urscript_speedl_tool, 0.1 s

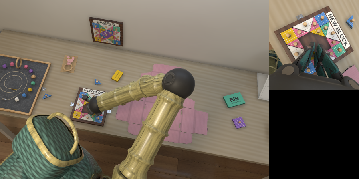R -191 1410 623, -21 92 31, 83 0 56, 10. Base. Camera 2251, 3 88 47, 100 -3 0

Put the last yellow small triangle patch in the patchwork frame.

speedl(in_tool([0.000, 0.000, 0.000, 0.00, 0.00, 0.00]), a=5)
rq_move(240)
set_base([0.000, 0.000, 0.00])
